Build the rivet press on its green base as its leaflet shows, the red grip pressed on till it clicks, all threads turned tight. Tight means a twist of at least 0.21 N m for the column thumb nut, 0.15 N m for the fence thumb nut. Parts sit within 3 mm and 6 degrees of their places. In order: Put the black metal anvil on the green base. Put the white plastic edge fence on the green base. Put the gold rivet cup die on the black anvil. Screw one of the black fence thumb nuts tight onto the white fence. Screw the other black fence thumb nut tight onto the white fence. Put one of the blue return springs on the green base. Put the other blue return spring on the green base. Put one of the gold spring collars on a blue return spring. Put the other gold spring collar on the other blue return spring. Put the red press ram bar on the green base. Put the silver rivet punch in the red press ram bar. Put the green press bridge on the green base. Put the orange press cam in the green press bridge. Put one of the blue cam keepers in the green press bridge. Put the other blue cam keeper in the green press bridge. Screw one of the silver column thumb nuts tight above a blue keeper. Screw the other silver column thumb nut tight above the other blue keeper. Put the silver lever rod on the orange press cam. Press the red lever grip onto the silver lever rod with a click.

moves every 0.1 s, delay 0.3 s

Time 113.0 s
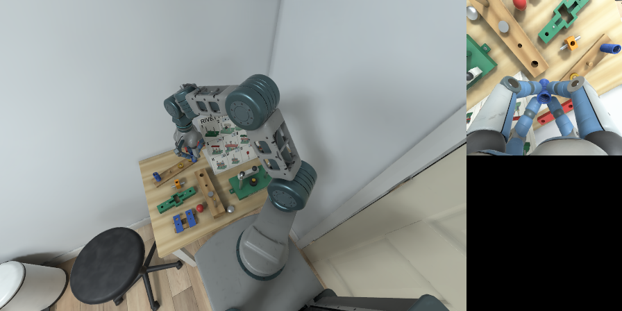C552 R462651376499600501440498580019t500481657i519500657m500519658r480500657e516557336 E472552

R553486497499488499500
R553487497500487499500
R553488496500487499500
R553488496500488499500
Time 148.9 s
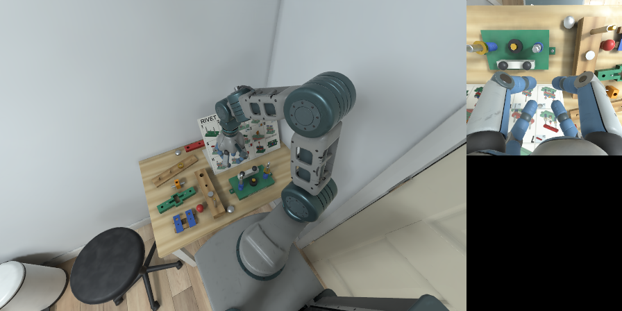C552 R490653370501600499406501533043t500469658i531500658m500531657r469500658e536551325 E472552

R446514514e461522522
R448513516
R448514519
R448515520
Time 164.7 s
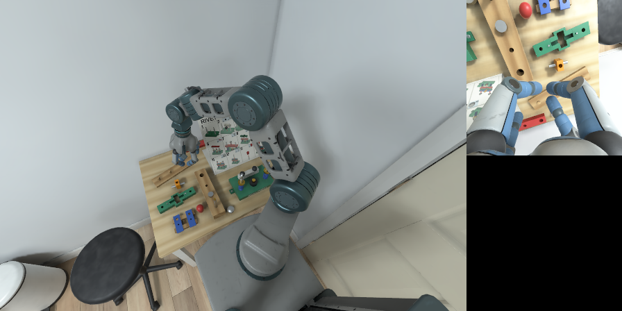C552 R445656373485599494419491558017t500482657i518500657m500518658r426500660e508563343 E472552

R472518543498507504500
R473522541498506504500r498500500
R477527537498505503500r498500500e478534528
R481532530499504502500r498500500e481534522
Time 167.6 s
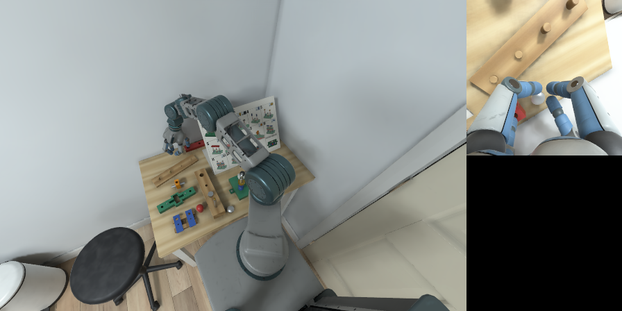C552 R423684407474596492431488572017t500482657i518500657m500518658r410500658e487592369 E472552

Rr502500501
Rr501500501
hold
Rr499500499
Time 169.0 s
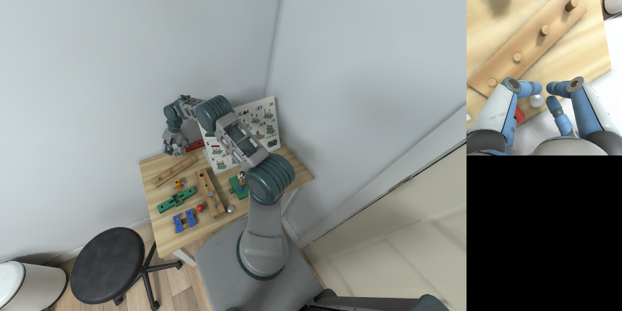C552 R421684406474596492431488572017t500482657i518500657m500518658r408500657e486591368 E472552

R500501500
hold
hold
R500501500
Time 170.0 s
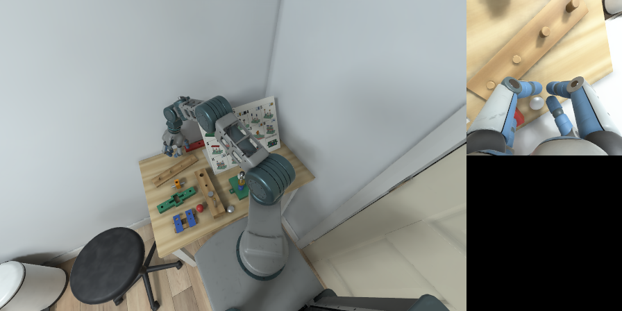C552 R421685404475596492431488572017t500482657i518500657m500518658r407500657e486591367 E472552

R496500486r504500502
R494500486
R493501486r505500502
R491501487
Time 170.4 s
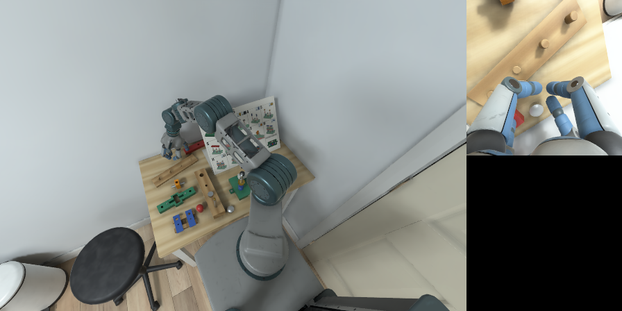C552 R421685399475596492431488571017t500482657i518500657m500518658r406500657e486589364 E472552

R490501488
R488500488
R488500489
R487500490
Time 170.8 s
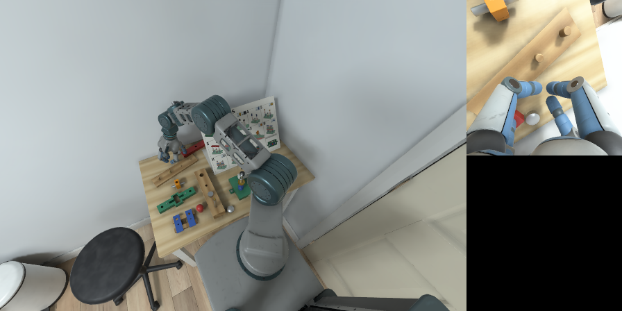C552 R417685394475596492431488572017t500482657i518500657m500518658r407500657e483587362 E472552

R488501491
R488501490
R488500490
R488500490
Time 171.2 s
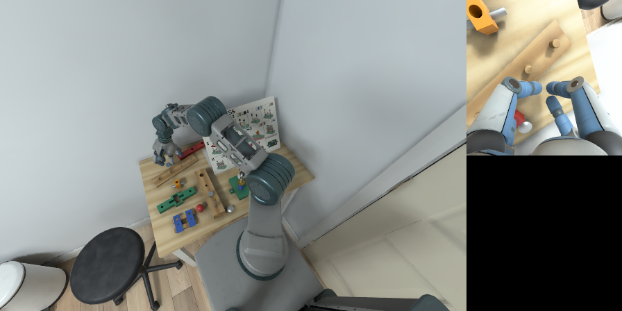C552 R412685390475596492431488571017t500482657i518500657m500518658r407500657e480587360 E472552

R491501492
R495501495
Rr505500502
hold
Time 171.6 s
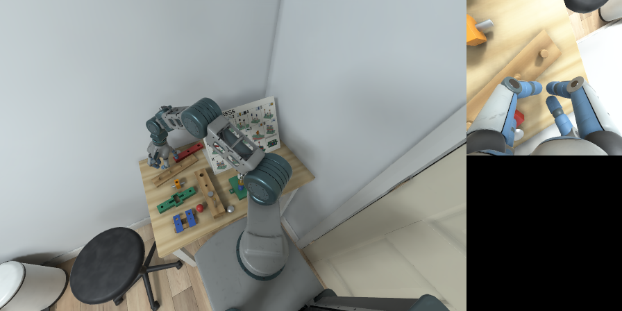C552 R408685386475596492431488572017t500482657i518500657m500518658r407500657e477587358 E472552

hold
hold
R496500497
R492500493e496504498
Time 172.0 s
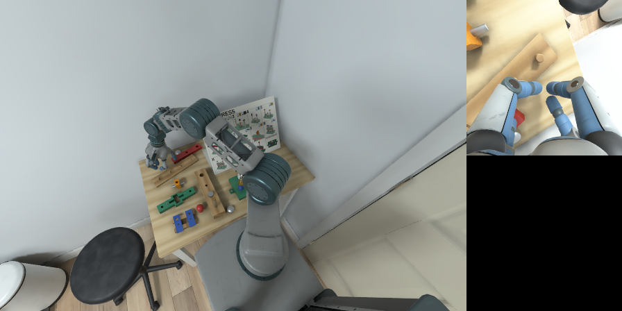C552 R407685385475596492431488572017t500482657i518500657m500518658r409500658e477587358 E472552

R488501489e494505496
R487501488
R484501486
R481501485
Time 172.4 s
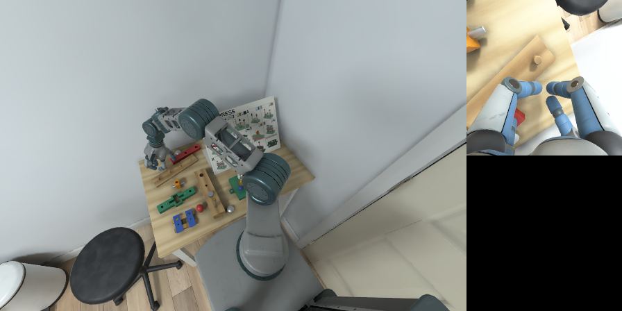C552 R405685383475596492431488571017t500482657i518500657m500518658r409500658e475588357 E472552

R479500485
R479500487
R479501488
R478501488
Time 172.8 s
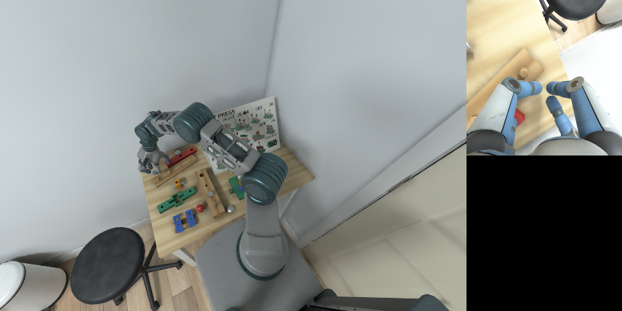C552 R398685377475596492431488572017t500482657i518500657m500518658r409500658e470589354 E472552

R477500489
R477501490
R477500493
R476500494
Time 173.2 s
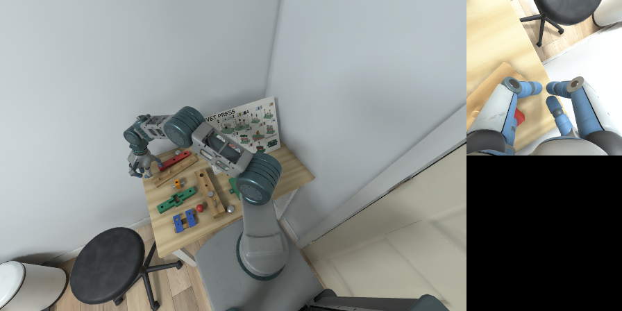C552 R389685372475596492431488572017t500482657i518500657m500518658r409500658e463591351 E472552

R476501496
R476501498
R481500500
R486500500
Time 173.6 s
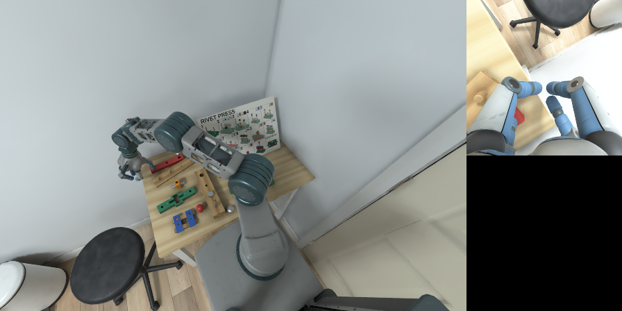C552 R377685369475596492431488572017t500482657i518500657m500518658r410500658e455595350 E472552

R493495500e497504500
R498489500e503498500
R501483501e504494501
R501481500
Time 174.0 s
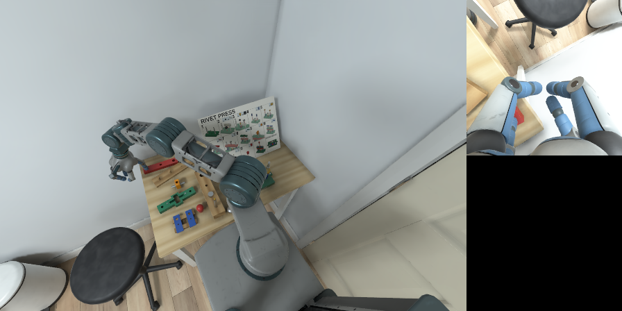C552 R371685369475596492431488572017t500482657i518500657m500518658r411500659e451599349 E472552

R500487500
hold
hold
R500499500
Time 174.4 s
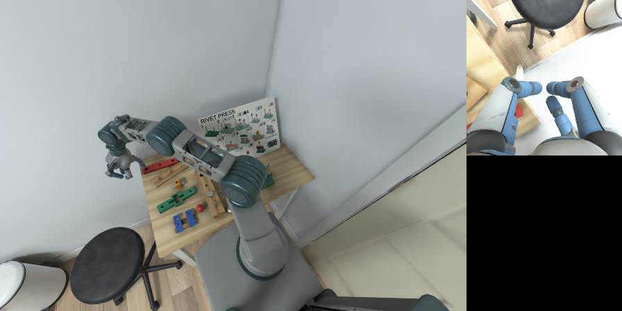C552 R371678369474596492431488572017t500482657i518500657m500518658r412500659e452596349 E472552

R500499500
hold
Rt500487501i515500501m500516500r534500503
R503498502t500476500i524500500m500524499r546500498
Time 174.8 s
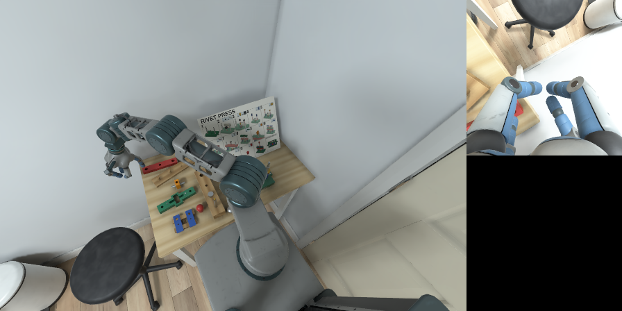C552 R372678369474596492431488572017t500482657i518500657m500518658r412500659e452595349 E472552

R506496504501499500500
R508494506501498499500
R508495506m500505500r507500498
R510497508501497498500
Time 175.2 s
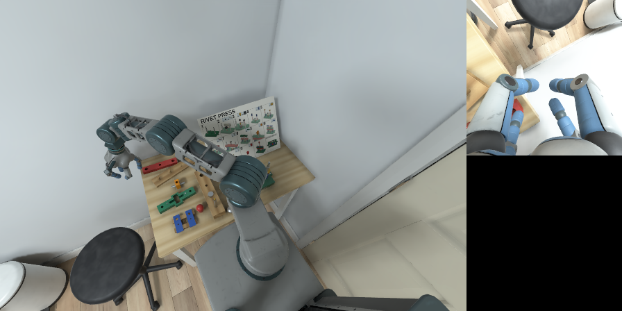C552 R372677370474596492431488571050t500465658i534500658m500534658r446500661e453595349 E472552

R515498511502495497500
R518499513503493496500
R518500514503493495500
R518501514503493495500
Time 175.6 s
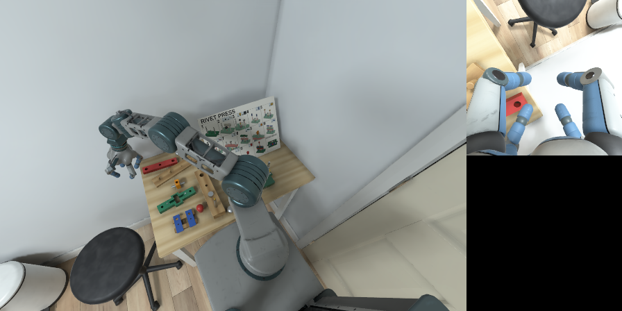C552 R377676373477597492428488568065t500458657i542500657m500542657r458500658e455593351 E472552

R519501515503493495500
R520502515503492495500
R520503514503492495500
R519505514503492495500
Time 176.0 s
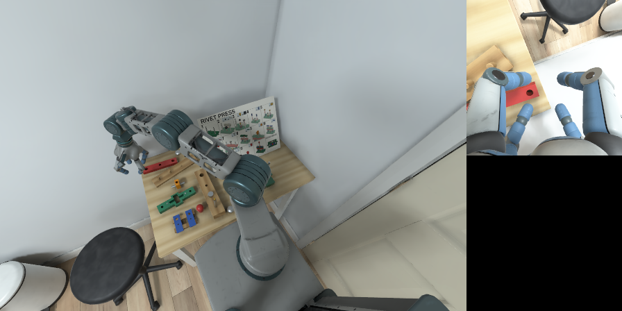C552 R385676379484599494421490560065t500458657i542500657m500542657r458500657e458593352 E472552

R519506514503493494500
R517508513503493495500e501508503
R515510512502493495500
R514511511502494496500
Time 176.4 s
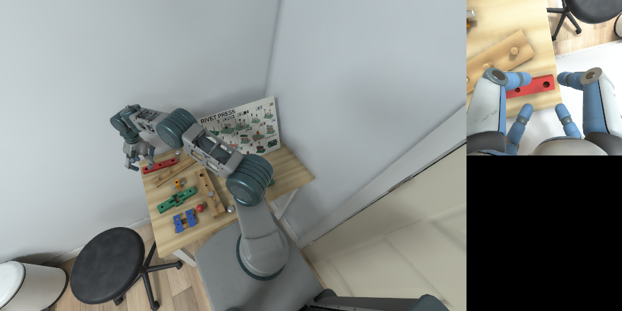C552 R393677385491600497414494550065t500458657i542500657m500542657r458500657e459593354 E472552

R512510509502495497500
R508510505501497498500
R504510503
R501510501501500499500
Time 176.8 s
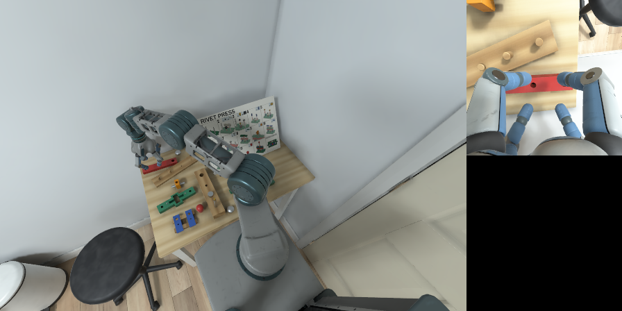C552 R400681390498600499409499542065t500458657i542500657m500542657r458500657e460596355 E472552

R501508501
R501505500
hold
hold
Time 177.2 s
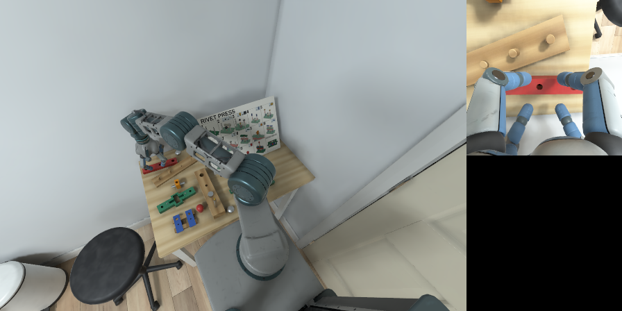C552 R401686391500600500408500540065t500458657i542500657m500542657r458500657e460598355 E472552

R500500500500499500500
hold
hold
R500507500
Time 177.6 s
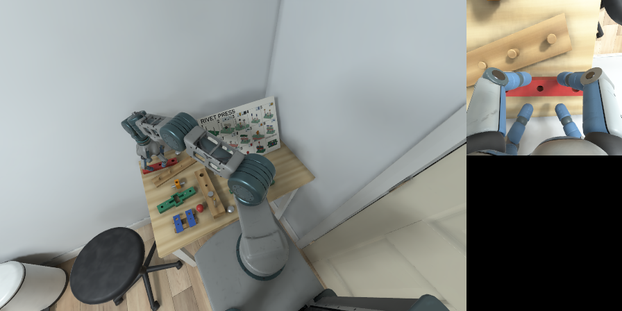C552 R402686391500600500408500539065t500458657i542500657m500542657r458500657e460598355 E472552

R500514500
R500517500
R500514500
R500508500
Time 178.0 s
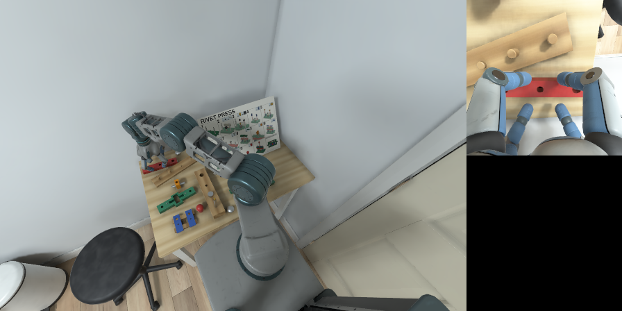C552 R402689391500600500408500539065t500458657i542500657m500542657r458500657e459600355 E472552

R500503500
hold
hold
hold
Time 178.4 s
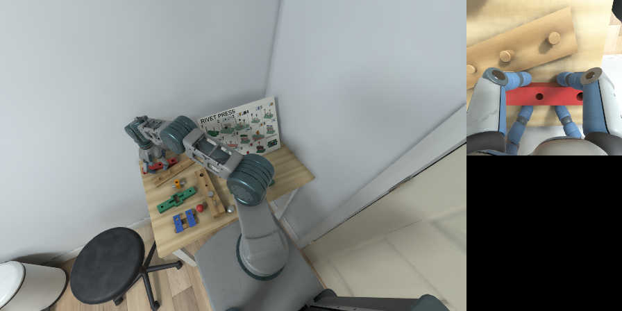C552 R401693391500600500408500539065t500458657i542500657m500542657r458500657e459602355 E472552

Rt500505500i495500500m500495500r505500500
hold
Rt500505500m500495500r505500500
Rt500505500i495500500m500495500r505500500
Rt500500499m500501500r501500500
Rt500505498i493500498m500493498r507500498
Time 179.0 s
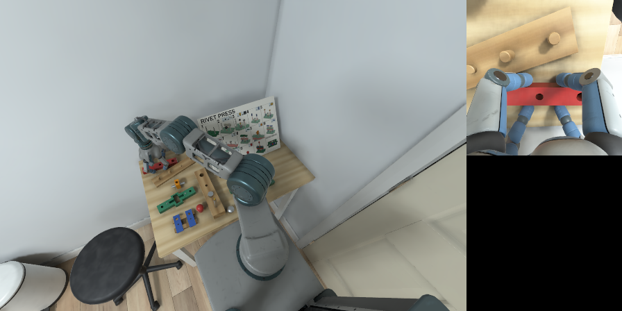C552 R402693391500600500408500539055t500463658i537500658m500537658r463500658e459601355 E472552

Rt500513495i481500493m500480492r520500492
Rt500521492i470500486m500468486r532500486
Rt500521491i469500485m500467484r533500484
Rt500520492m500468485r532500485
Rm500469485
hold
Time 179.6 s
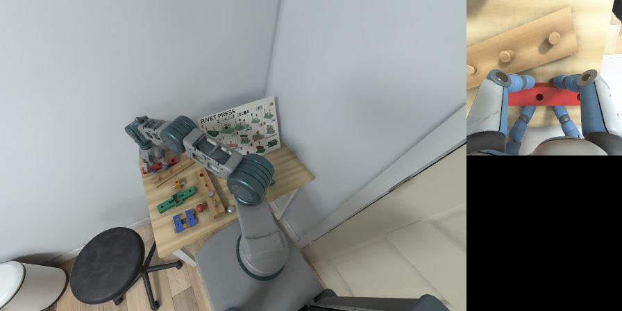C552 R402693391500600500408500539050t500466656i534500657m500534657r465500657e459602355 E472552

hold
hold
hold
R500498500
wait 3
R500488500
R501476500
R506462498e510480498
R513453497e517473497
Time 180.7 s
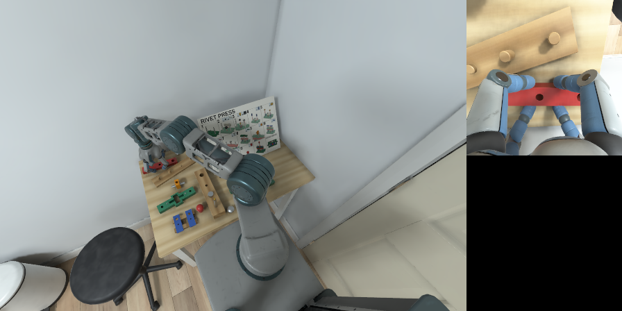C552 R402692391500600500408500539050t500466656i534500657m500534657r465500657e459601355 E472552

R523450495e527466495
R533453493
R541459491499499499500
R546465490
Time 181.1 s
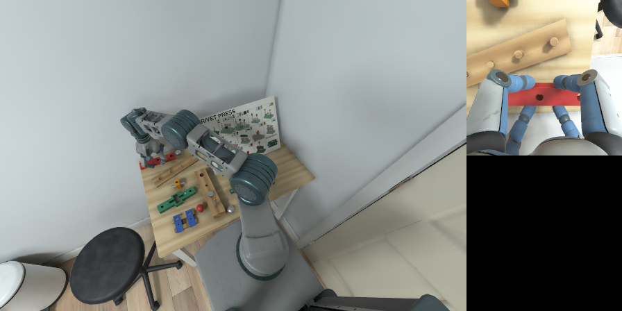C552 R405677390500600501408499539050t500466656i534500657m500534657r465500657e466589353 E472552

R549471488
R552475488500499500500
R553478488
R554481487499499499500
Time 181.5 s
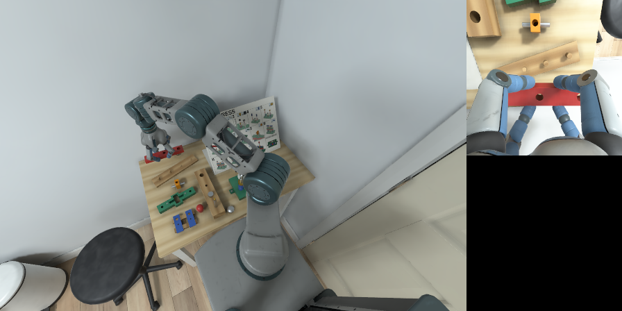C552 R422661386500600500408500538050t500466656i534500657m500534657r465500657e484574349 E472552

R555484487
R556486487500499499500
R556488487500499499500
R556489487
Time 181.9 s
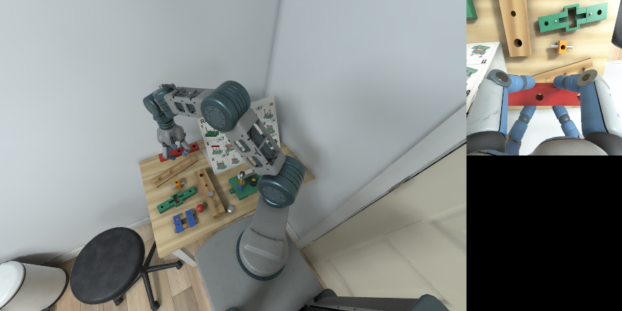C552 R444652380500600500407500537049t500466656i534500657m500534657r465500657e504563342 E472552

R556490488
R556490487499499499500
R556491487
R556493487
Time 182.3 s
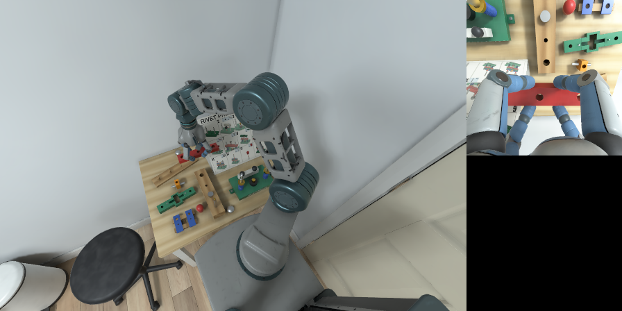C552 R467648375500600501407500536049t500466656i534500657m500534657r465500657e523555332 E472552

R556494487500499499500
R556495487
R556498487
R556502488
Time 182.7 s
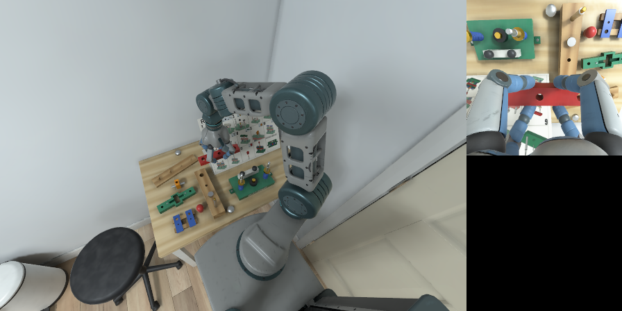C552 R491645369500600501406500535049t500466656i534500657m500534657r465500657e540550321 E472552

R552509488
R545515490
R528519494
R513519497
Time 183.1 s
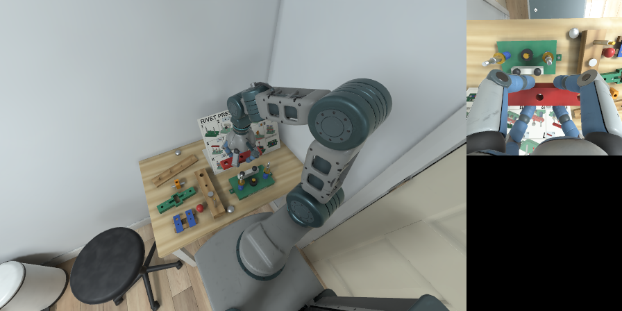C552 R514645363500600501406500534049t500466656i534500657m500534657r465500657e552548309 E472552

R503512499
hold
hold
R500500500t500519493m499469485r532500484
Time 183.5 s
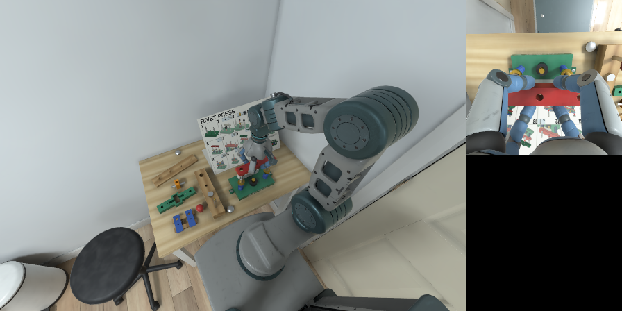C552 R524653360501600500406500534049t500466656i534500656m500534657r465500657e554548308 E472552

R500502500501499500500
R500510500
R500517500e495505506
R500520500
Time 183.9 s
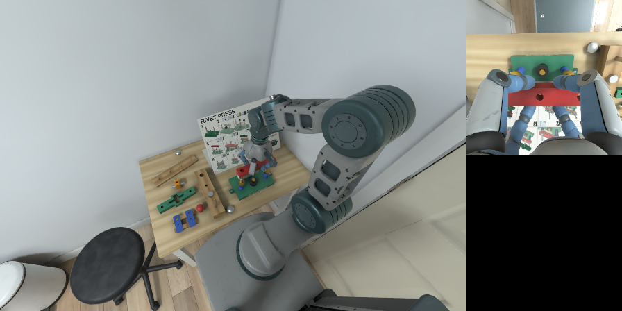C552 R525654361501600501406500534050t500466656i534500657m500534657r466500657e554548308 E472552

R500517499
R499510500
hold
hold
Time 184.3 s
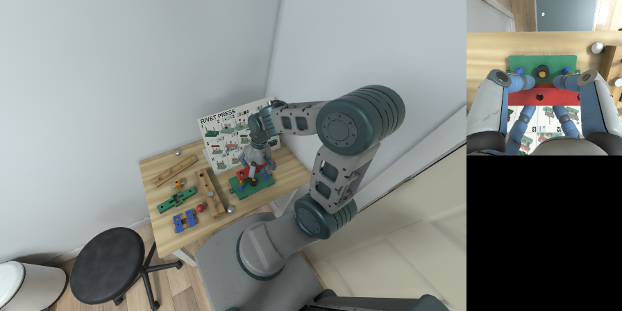C552 R525660361501600501406501534050t500466656i534500657m500534657r466500657e551550312 E472552

hold
hold
hold
hold
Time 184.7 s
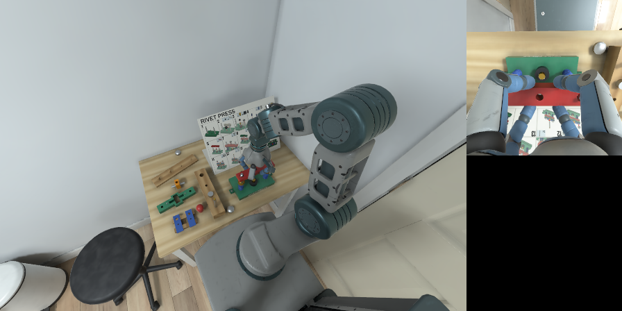C552 R524662361501600501406500534050t500466656i534500657m500534657r466500657e551550312 E472552

R500500500
R500501500
R500503500
R500503500
R500503500
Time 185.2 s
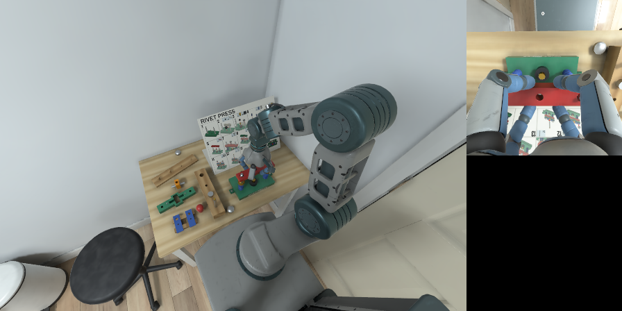C552 R524663361501600501406500534050t500466656i534500657m500534657r466500657e551550313 E472552

R500503500t500518493i469500485m499468484
R500504500m499468484
R500504500m499469485
R500502500
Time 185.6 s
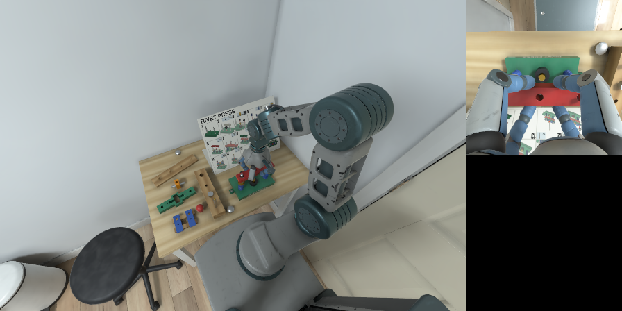C552 R524664361501600502406500534049t500466656i534500657m500534657r466500657e550550314 E472552

hold
hold
R500506500
R500512500m499469485
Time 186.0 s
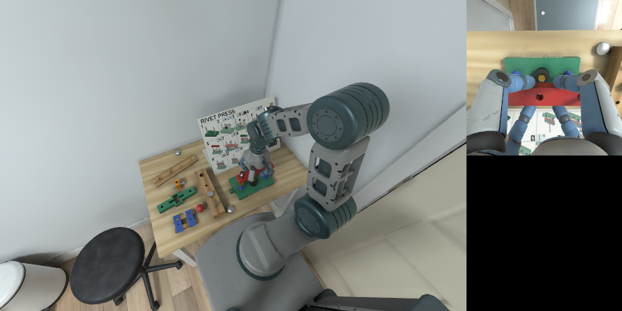C552 R524666361501600501406500534049t500466656i534500657m500534657r466500657e550550315 E472552

R500515500m499469485
R500513499m499469485
R500507499m499469485
Rm499469485
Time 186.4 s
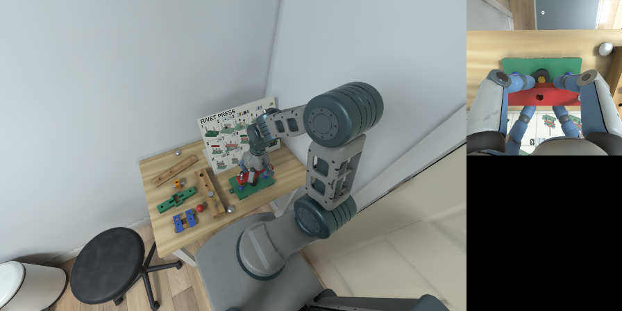C552 R524670361501600501406500534049t500466656i534500657m500534657r466500657e548552317 E472552

Rm499469485
Rm499469485
Rm499469485
R500501500t500514496i476500490m499476490r525500489
Rt500505499i492500497m500492497r509500497
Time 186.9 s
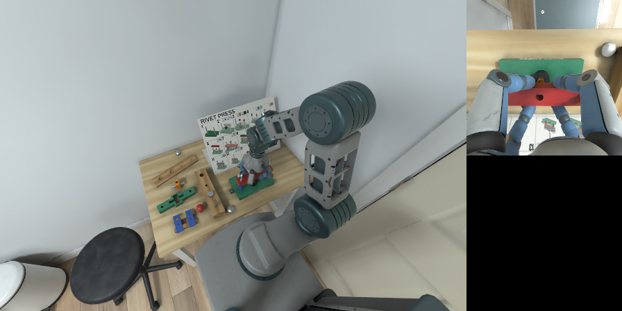C552 R524672361501600501406500534050t500466656i534500657m500534657r465500657e547552319 E472552

Rt500499500i501500500m500501500r499500500
Rt500497500i503500500m500503500r497500500
Rt500496500i503500500m500503500r496500500
hold
Ri502500500
Ri501500500m500501500
R500499500t500501500
R500495500t500499500i501500500m500501500r499500500
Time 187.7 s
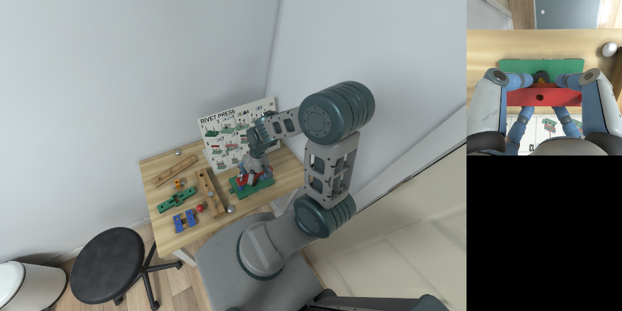C552 R524672361501600501406500534059t500461657i539500657m500539657r460500657e547552319 E472552

R500490500i502500500m500502500
R500486500t500498500r498500500
R500485500t500498501i502500501
R500490500m500501501
hold
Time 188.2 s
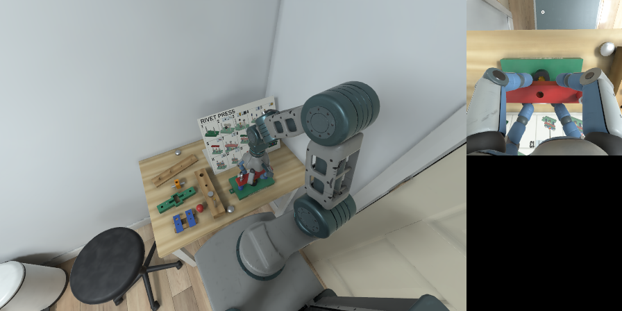C552 R524668361501600502406500534062t500460657i541500657m500540657r459500657e549551316 E472552

hold
hold
hold
hold
R500501500
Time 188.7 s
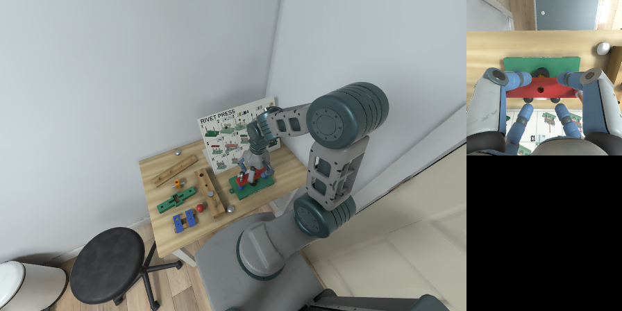C552 R524666361501600501406500534064t500458658i542500658m500542658r458500657e549550315 E472552

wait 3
R498491499t500512500i487500500m500487500r511500501
R495481498
R484474495t500511500i488500500m500492500r512500500
R472473490m500495500
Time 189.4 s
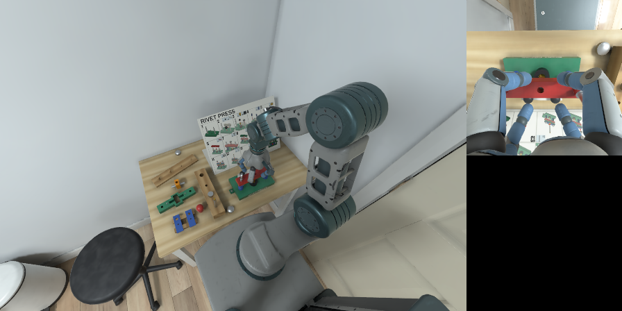C552 R524665360501600501406500534059t500461658i540500658m500539658r460500657e550550314 E472552

R461479486499499500500t500504499i494500498m500493498r506500498
R455487483t500501500i499500500m500498500r501500500
R451495483
R450500482
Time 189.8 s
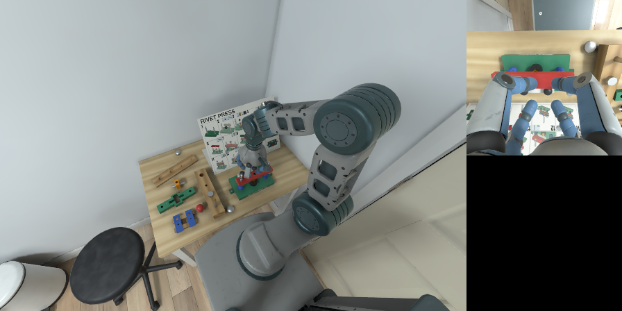C552 R514655357501600502406500533037t500472658i528500658m500528658r472500657e550548310 E472552

R451507482499500501500i501500500m500501500e473505511
R452512482
R457522483
R462531487
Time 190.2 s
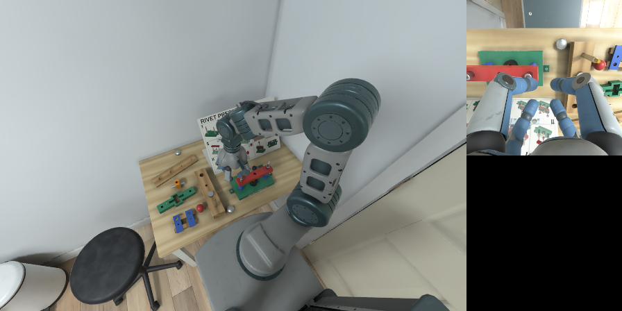C552 R496654351501600501406501533037t500472658i528500658m500528658r472500658e542549314 E472552

R473538491
R484540494
R493534497
R498524500
